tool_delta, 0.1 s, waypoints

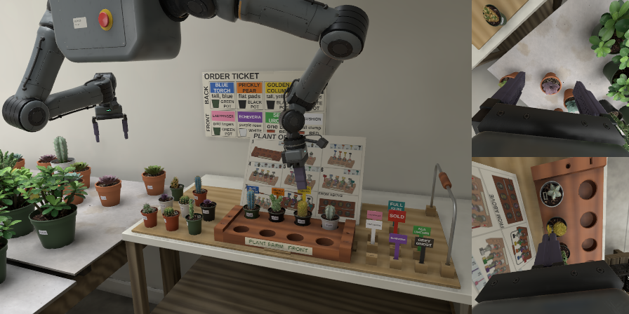R 195 405 1083, 16 99 -6, -36 0 -93, 1. L -488 295 1379, 0 100 0, -92 0 -40, 94. Base. Camera 567, -1 27 96, 100 3 0

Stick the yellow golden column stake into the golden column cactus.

R499500507500500501499 L500501500500500500500 B500500500
